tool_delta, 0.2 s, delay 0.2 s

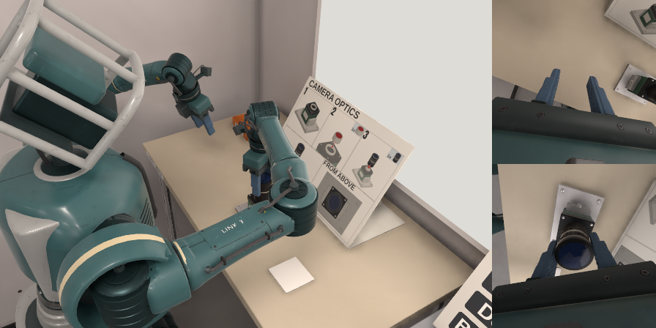R 30 735 880, 0 100 1, 55 0 84, 49. L -128 672 1064, 24 95 21, 67 -1 -74, 44. Base. Camera 854, -1 60 80, 100 2 0

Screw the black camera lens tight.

R497499499500500576489 L500500500 B500500500
